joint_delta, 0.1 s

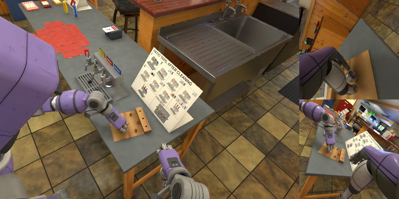R joints 65 57 -20 113 92 -75 -23, 478 -198 229, 8 16 -98, 48 86 18, 96, tips 15 -12 123, 21 106 124, 4 106 125, -12 107 122. L joints 50 38 -33 105 58 -60 -56, 517 131 26, 41 6 -91, -16 99 0, 27, tips 15 -17 124, 15 -76 125, 7 -43 74, -10 -40 66. Torso joints 413. Base. Camera 245 -324 857, 47 48 -75, 79 -61 10

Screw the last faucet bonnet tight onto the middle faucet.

R500500500500501500499500 L561478490426580420506499t500500500i500500500m500500500r500500500
